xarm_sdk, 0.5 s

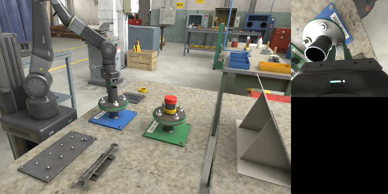R 375 165 127, 0 0 -100, -87 49 0, 24. Base. Camera 910 -653 523, -35 85 -40, 92 39 3
arm.set_servo_cartesian([374.5, 165.4, 127.4, -179.9, 0.0, -119.2])
arm.set_gripper_position(187)
base.move(0.0, 0.0, 0.0)

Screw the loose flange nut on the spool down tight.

arm.set_servo_cartesian([374.8, 166.1, 126.6, -180.0, -0.1, -107.2])
arm.set_gripper_position(194)
base.move(-0.1, 0.1, 0.0)
